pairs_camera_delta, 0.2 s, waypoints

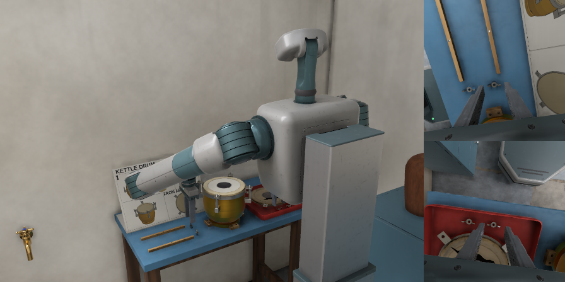R 327 298 1841, 2 94 33, -88 17 -44, 46. L -99 351 1734, 3 94 33, -41 -29 87, 46. Base. Camera 950, -3 -95 -33

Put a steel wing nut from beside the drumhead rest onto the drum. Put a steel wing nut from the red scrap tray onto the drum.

R: position x=+1 y=+13 z=+5 rotation rx=-0.2 ry=+1.3 rz=+0.2 | L: position x=+2 y=+14 z=+5 rotation rx=+0.2 ry=+2.1 rz=+0.9 | base forward=+0 left=+0 turn_left=+0.0
